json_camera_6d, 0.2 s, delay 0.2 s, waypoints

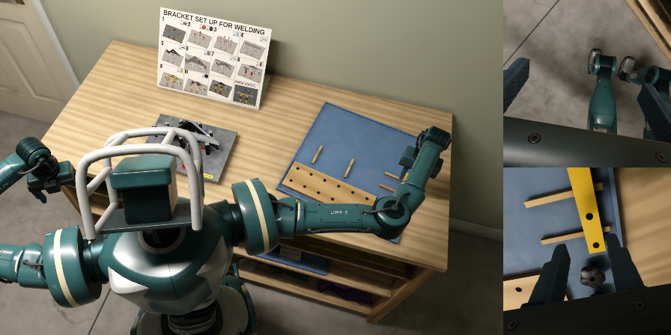R 503 35 1300, -3 54 84, 88 41 -23, 37. L -543 75 1187, -1 54 84, 96 -24 17, 110. Base. Camera 1200, 1 -54 -84
{"right": {"position": [0.503, 0.035, 1.300], "rotation": [0.467, -0.736, 0.489, 0.884, 0.406, -0.233], "gripper": 0.037}, "left": {"position": [-0.543, 0.075, 1.187], "rotation": [-0.291, -0.805, 0.517, 0.957, -0.239, 0.167], "gripper": 0.110}, "base": [0.000, 0.000, 0.000]}

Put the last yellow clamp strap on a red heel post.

{"right": {"position": [0.511, 0.046, 1.317], "rotation": [0.468, -0.738, 0.486, 0.884, 0.402, -0.241], "gripper": 0.037}, "left": {"position": [-0.543, 0.076, 1.186], "rotation": [-0.291, -0.805, 0.516, 0.957, -0.239, 0.167], "gripper": 0.110}, "base": [0.000, 0.000, 0.000]}
